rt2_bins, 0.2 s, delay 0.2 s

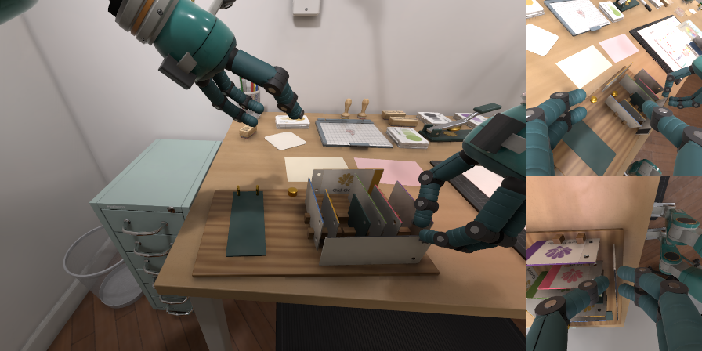R 376 -210 80, 0 34 -94, -100 -1 0, 10, tips 0 -15 144, 12 12 145, -12 12 145. L 486 -15 187, 27 -68 -68, -74 -60 30, 65, tips 0 42 145, 12 -40 146, -12 -40 146. Base. Head -1 35. Camera 195 -1 285, 82 -1 -57, -2 -100 0

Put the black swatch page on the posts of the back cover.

0 128 128 122 128 128 128 250 128 129 128 128 126 128 128 126 128 128 128 128 128 128 128 123 128 128 128 128 128 128 128 128 128 128 128 128 128 128
